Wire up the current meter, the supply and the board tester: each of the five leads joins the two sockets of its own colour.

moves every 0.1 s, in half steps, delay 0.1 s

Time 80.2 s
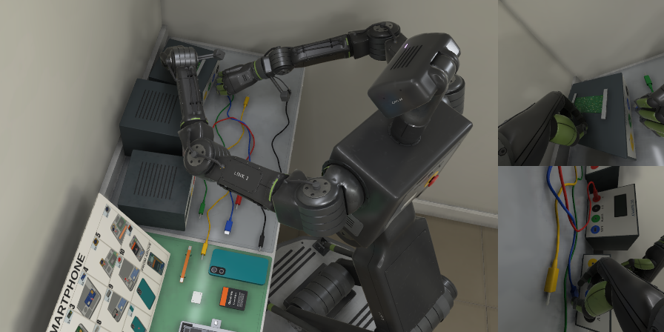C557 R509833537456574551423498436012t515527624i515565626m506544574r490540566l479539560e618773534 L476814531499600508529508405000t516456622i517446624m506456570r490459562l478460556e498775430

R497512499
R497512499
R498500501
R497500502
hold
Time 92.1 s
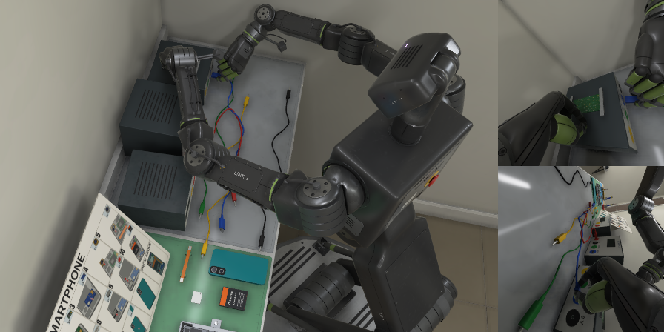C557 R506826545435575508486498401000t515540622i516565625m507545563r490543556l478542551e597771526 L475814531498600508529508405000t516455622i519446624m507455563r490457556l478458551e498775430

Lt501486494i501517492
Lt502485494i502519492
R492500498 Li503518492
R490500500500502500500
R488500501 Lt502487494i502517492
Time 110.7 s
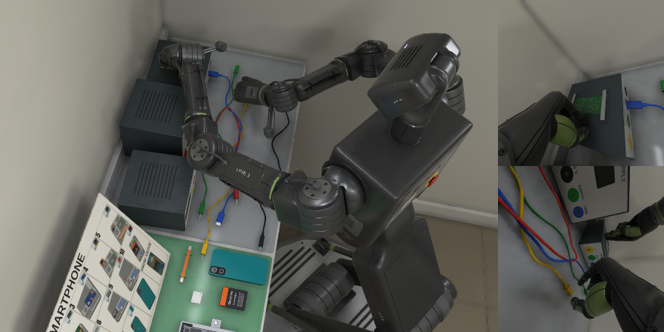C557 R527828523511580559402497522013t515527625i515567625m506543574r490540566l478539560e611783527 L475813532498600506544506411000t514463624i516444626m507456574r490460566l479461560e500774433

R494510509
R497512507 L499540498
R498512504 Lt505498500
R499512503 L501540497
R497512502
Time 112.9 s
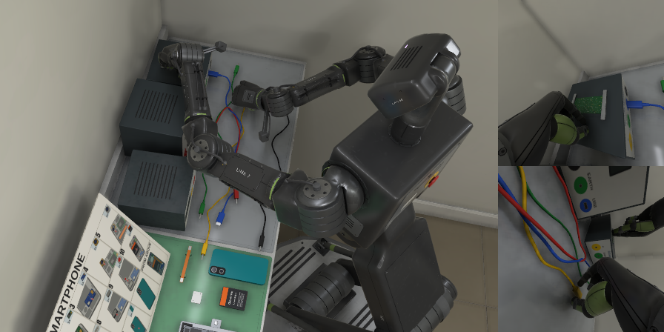C557 R526834524513580559403497525008t514530625i515563626m506543574r490540566l478539560e611786525 L475813532498600506544506411000t515462625i516444626m507456574r490460566l479461560e500774433

Rt501506500i501495500
Rt501506500i501494500 Lt505499500
Rt501506500i501494500
Rt501505498i500496498
Rt502511496i501490496m500500498r500500498l501500498 Lt505499501
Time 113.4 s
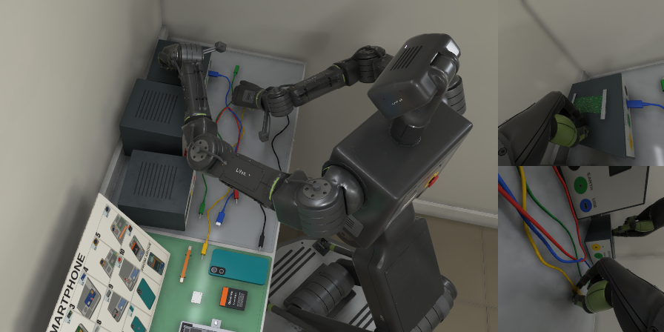C557 R526834524513580559403497525001t514534626i516558626m506543574r490540566l478539560e611786525 L474813532498600506544506411000t515463624i516444626m507456574r490460566l479461560e500774433

Rt502516494i502485494m500500497r500500497 Li500500499
R499500503500498500500t502511497i502491497l501500497
R499496503500492500500t501508498i501493498m500500497r500500497
R498490504499484498500m500500497r500500497l501500498
R501486504499474498500m500500497l500500498
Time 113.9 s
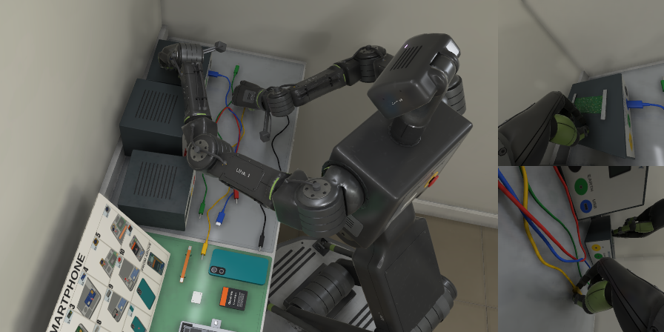C557 R526834524510580559402497521001t514535625i516557626m506544571r490540562l479539557e613785526 L474813532498600506544506411000t515463624i516444625m507456574r490460566l479461560e500774433

R501480502500466500500m500500497r500500497l500500498
R502478503500464500500
R501478504498464501500m500500497r500501497l500501498
R496482505498464501500
R493484505500464500500m500500497l500501498
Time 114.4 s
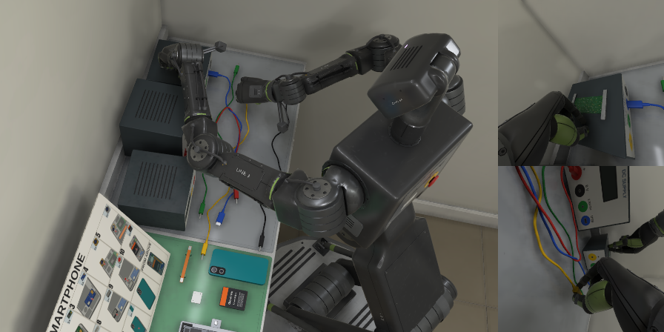C557 R526828524491580560401497489001t514535625i516557626m507544567r490540559l479540554e622778532 L474813532498600506544506411000t515463624i516444625m507456574r490460566l479461560e500774433

R489492505499464498500e518464519
R485496506499464498500m500501498r500501499l500501499e513462518
R483496507499464498500
R485496506498464501500t501510497i502491497l500501499
R483496504498462501500t501508497i501492497r499501499
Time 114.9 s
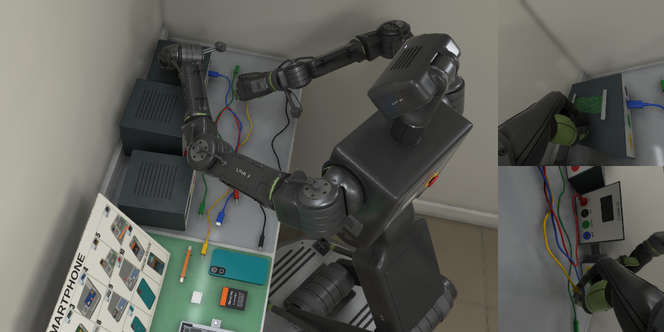C557 R522825524472580553410498456001t514535625i516557626m507545564r490542557l478541552e625769537 L474813532498600506544506411000t515463624i516444625m507456574r490460566l479461560e500774433

R483498504499462498500
R482496505499464498500t501509497
R482498503498464501500t501508498
R486500500497470499500t501510497i502491497r500501500e456410504
R488498504499478498500t501509498m500500499e446408496
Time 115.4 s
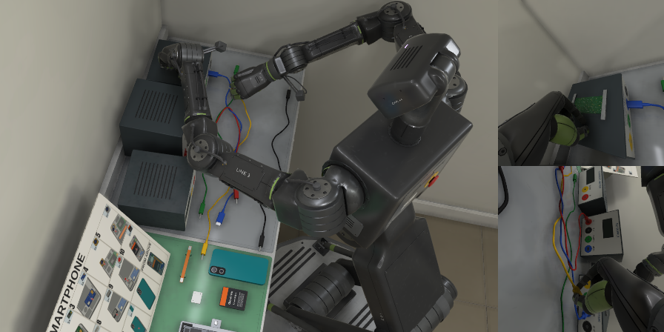C557 R517824524455580540430497428001t514535624i516557625m507545564r490542556l478542551e618751539 L474813532498600506544506411000t515463624i516444625m507456574r490460566l479461560e500774433

R484500499498484501500e426400481 Le506514498
R489500505500486500500t501508498i501493498e408388462
R493494517502482499500e430416463
R493496515500478500500t501510497i501491497e464468479 Lt505498500
R492502506499476498500t501508498i501492497e482498491
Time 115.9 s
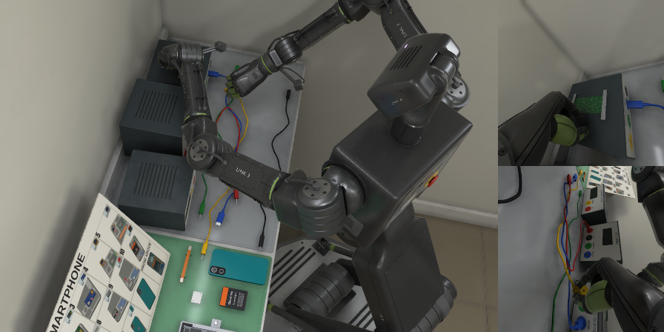C557 R514823525448579532444497417001t515535624i517558626m507545563r490543556l478542551e602730532 L474813532498600506544506411000t516463625i516444625m507456574r490460566l479461560e500774433

R486506505499474498500e481514494
R483510507499468498500e476518490
R479514508499464498500m500500501e468526486
R477518509500464500500e464542486
R481516508500470500500e469540487
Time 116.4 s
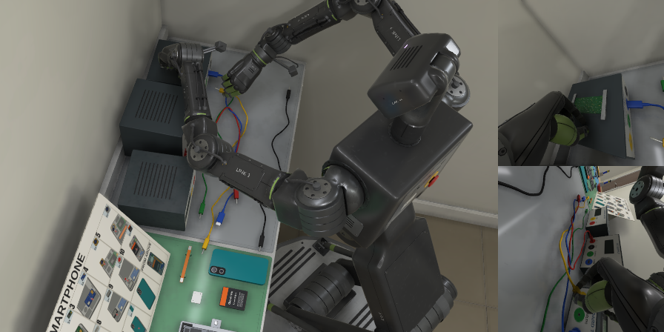C557 R510825526442580516470497405001t515535625i517558625m507545563r490543556l478542551e594737530 L474813532498600506544506411000t515463625i516444625m507456574r490460566l479461560e500774433

R485512506500476500500e479532488
R491508504500486500500e487520492
Re497512499
hold
R498500504
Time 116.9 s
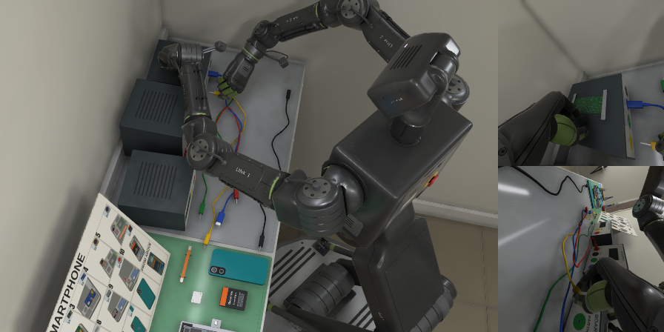C557 R507827526440580507485497401001t515535625i517558625m507545564r490543556l478542551e591742528 L474813532498600506544506411000t515463625i516444625m507456574r490460566l479461560e500774433

hold
hold
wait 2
R497504507 Lt505498499
hold
hold
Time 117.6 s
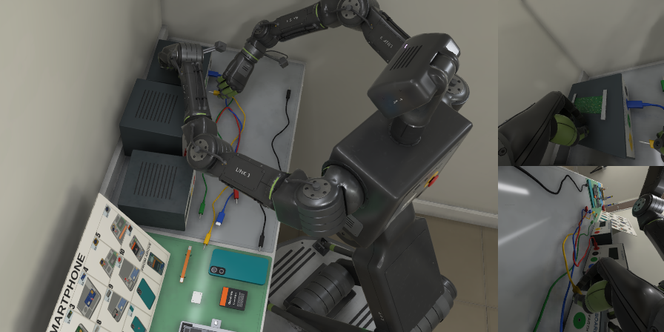C557 R507827527440580507484497401001t515535625i517558625m507545564r490543556l478542551e591742528 L474813532498600506544506411000t515463624i516444625m507456574r490460566l479461560e500774433

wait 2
R497500502 Lt505497501
R494500502500498500500
R493500500
R490500500500498500500e497510499
R488500501500498500500e498514501
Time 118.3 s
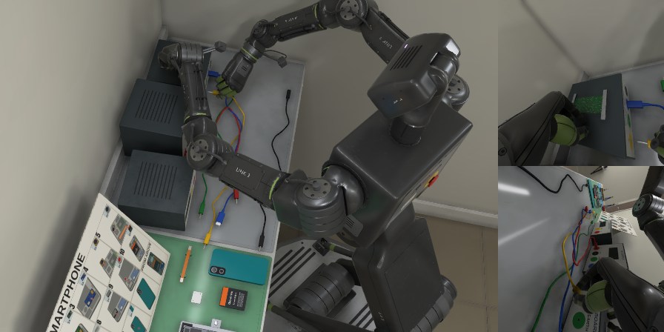C557 R506827526440580507485497401001t515535625i517558625m507545564r490543556l478542551e590743527 L474813532498600506544506411000t515463625i516444625m507456574r490460566l479461560e500774433

R490502502
R489500505
R488502504
R488500504e495514496 Le506516498
R491502504
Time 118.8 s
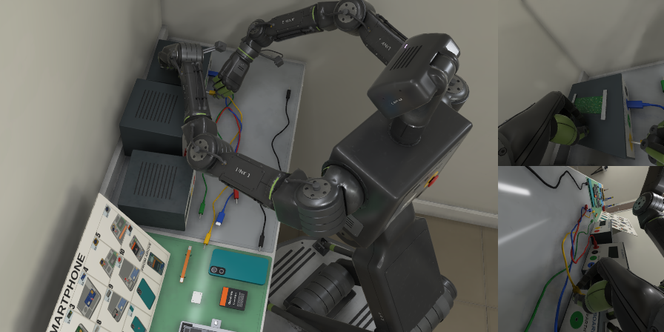C557 R503827526440580507486498401001t515535625i517558625m507545564r490543556l478542551e589746527 L474813532498600506544506411000t515463625i516444625m507456574r490460566l479461560e500774433

hold
R498500504 Lt505497499
Rt500509497i501490497
Rt500507498i501492498m500500499
hold
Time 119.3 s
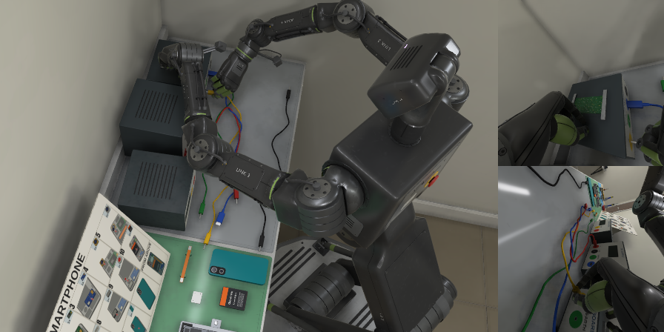C557 R503827526440580507486498401001t515535624i516558625m507545564r490543556l478542551e589746527 L474813532498600506544506411000t515463624i516444625m507456574r490460566l479461560e500774433

Rt500509497i501490496
Rt500511496i501488495
R493502505t500512496i502487495
R491502504t500511496i502489496r500500499 Lt504498499
R488500504t500513496i502488496e496512498
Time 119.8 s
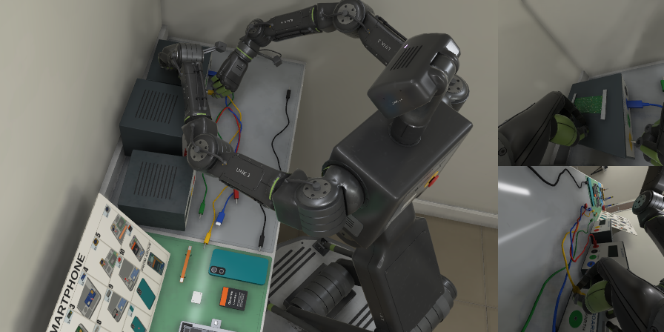C557 R502827526440580506486498401001t515535624i516557625m507545563r490543556l478542551e589747526 L475813532498600506544506411000t515463624i516444625m507456574r490460566l479461560e500774433

R485500503t501514496i502486495e496516498
Rt501516495i503484494 Lt505498500
Rt501517494i503483493
Lt505497501
hold
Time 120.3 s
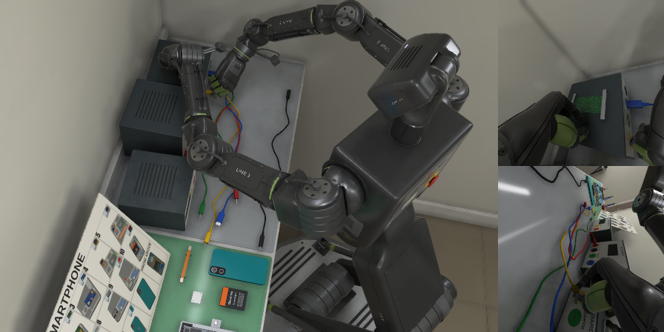C557 R501827527440580507486498401000t515536624i518557625m507545563r490543556l478542551e588749526 L475813532498600506544506411000t515463623i516444625m507456574r490460566l479461560e500774433

Rt500515495i501485494
R497502502t500513496i501487495
R498502501t500509497i501490496
Rt500503499i501497499
Rt501499500i501501500
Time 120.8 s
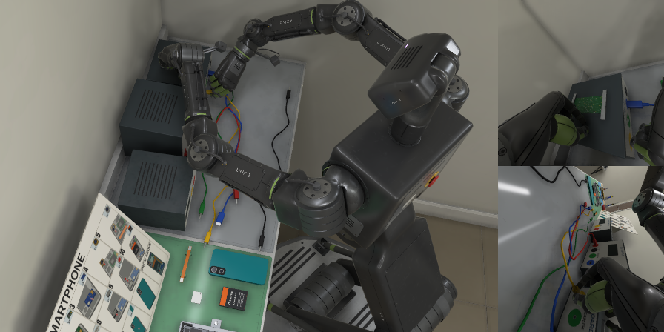C557 R501827527440580507486498401001t515535624i517557625m507545563r490543556l478542551e589748526 L475813532498600506544506411000t515463624i516444625m507456574r490460566l479461560e500774433

Rt500497500i500503500
Rt500497500i500503500
hold
Ri500502500m500500501r500500501l500500501 Lt505498500
Rt500499500i499502500m500499505r500498504l501498503
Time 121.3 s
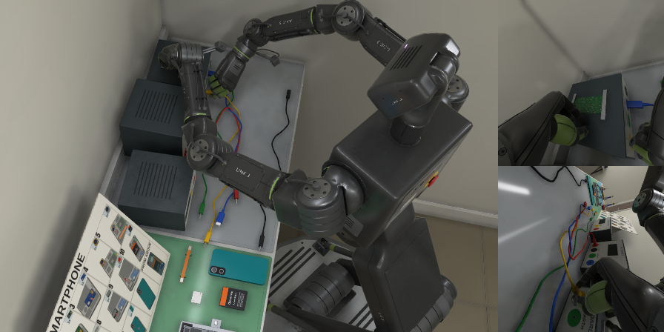C557 R501827527440580507486498401006t515532624i517561625m507545563r490543556l478542551e589748526 L474813532498600506544506411000t515463625i516444625m507456574r490460566l479461560e500774433

R502502503m500498507r500499503l501497504
R507502503m500498508r500498506l500499504e514506510
R512504504i499500500m500498504r500499505l500499502
R518510505i499500500m500500502r500500504l500500502
R517512503m500500502r500500502l501500502
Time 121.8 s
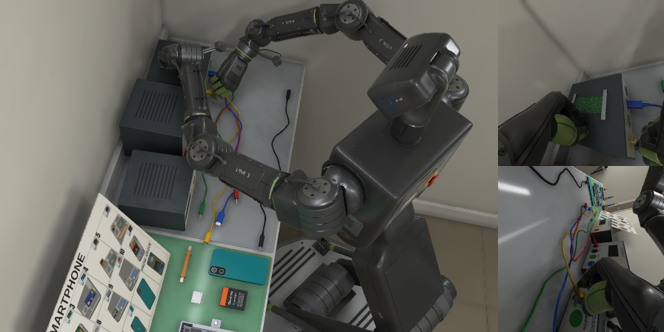C557 R504828527440580507486498401006t515531624i516563625m507542571r490540563l478539556e592749528 L474813532498600506544506411000t515463625i516444625m507456574r490460566l479461560e500774433

R509508503m499502503r500500502
R503504501m500501502l501500502
Rm500501501r500500502l500500502
Rt500505500i500495500m500500501
Rl500500501
